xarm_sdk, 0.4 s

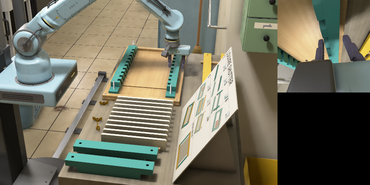R 633 127 58, 0 0 -100, 100 0 0, 46. Base. Camera 752 -1459 773, -14 87 -47, 99 16 0
arm.set_servo_cartesian([633.5, 127.2, 57.8, 179.8, -0.1, 89.8])
arm.set_gripper_position(538)
base.move(0.0, 0.0, 0.0)

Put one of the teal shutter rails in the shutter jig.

arm.set_servo_cartesian([622.5, 77.8, 89.2, 179.8, -0.2, 83.0])
arm.set_gripper_position(580)
base.move(0.0, 0.1, 0.0)
